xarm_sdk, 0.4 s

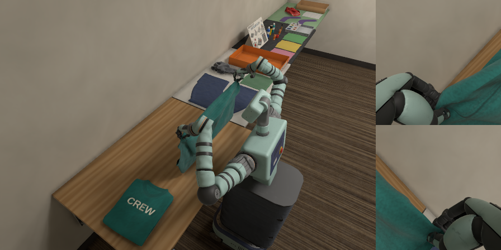R 370 -320 426, 16 0 -99, 99 -1 16, 0, tips 15 38 102, 19 49 105, 7 47 105. L 376 311 426, 16 0 -99, -99 1 -16, 0, tips 15 -36 102, 18 -49 105, 5 -47 104. Base. Camera -112 1005 1302, 40 -61 -68, -84 -55 0
right.set_servo_cartesian([369.7, -320.2, 425.9, 170.8, 0.0, 89.3])
right.set_gripper_position(0)
right.move_thumb(15.1, 37.9, 101.7)
right.move_index(18.8, 48.5, 105.4)
right.move_middle(6.5, 47.0, 104.6)
left.set_servo_cartesian([376.4, 311.4, 425.9, -170.6, 0.3, -90.6])
left.set_gripper_position(0)
left.move_thumb(14.8, -36.3, 102.0)
left.move_index(18.3, -49.2, 105.1)
left.move_middle(4.7, -47.1, 104.3)
base.move(0.0, 0.0, 0.0)

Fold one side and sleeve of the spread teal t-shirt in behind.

right.set_servo_cartesian([346.8, -320.5, 463.8, 167.4, 0.2, 89.2])
right.move_thumb(19.0, 68.3, 81.1)
right.move_index(15.7, 21.6, 90.2)
right.move_middle(4.5, 35.4, 98.0)
left.set_servo_cartesian([352.9, 312.3, 464.5, -167.4, 0.0, -90.7])
left.move_thumb(18.7, -68.1, 81.0)
left.move_index(15.9, -23.5, 90.9)
left.move_middle(4.1, -35.7, 98.0)
